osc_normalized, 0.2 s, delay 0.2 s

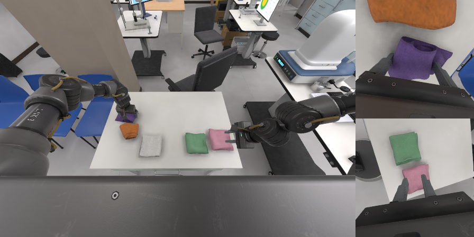R 357 -252 993, 31 31 -90, 94 0 33, 34. L 601 354 823, 10 17 -98, 0 99 17, 99. Base. Camera 118 -1 1541, 53 0 -85, 0 -100 0

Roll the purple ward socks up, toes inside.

[0.000, 0.000, 0.000, 0.000, 0.000, 0.000, 0.39, 0.000, 0.022, 0.005, 0.043, 0.001, -0.001, -0.71, 0.000, 0.000, 0.000]
